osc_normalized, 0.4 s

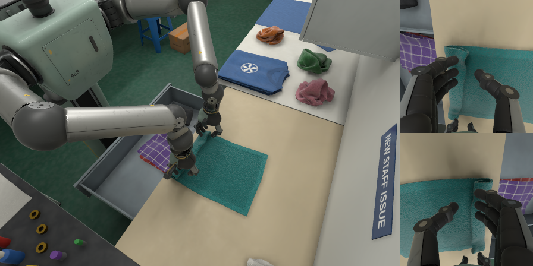R 572 -82 844, -7 2 -100, -100 0 7, 28, tips 0 -23 145, 23 22 147, 0 22 147, -23 22 147. L 568 119 845, -8 -2 -100, 100 0 -8, 28, tips 0 24 145, 23 -22 147, 0 -22 147, -23 -22 147. Base. Camera 832 -357 1592, -32 49 -81, 87 49 -4

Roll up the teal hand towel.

[-0.017, 0.002, 0.002, -0.001, -0.014, -0.001, 0.43, 0.000, -0.026, 0.000, 0.000, 0.025, 0.000, 0.000, 0.026, 0.000, 0.000, 0.025, 0.000, -0.020, 0.001, 0.000, 0.000, -0.019, -0.001, 0.42, 0.000, 0.024, 0.000, 0.000, -0.027, 0.000, 0.000, -0.030, 0.000, 0.000, -0.027, 0.000, 0.000, 0.000, 0.000]
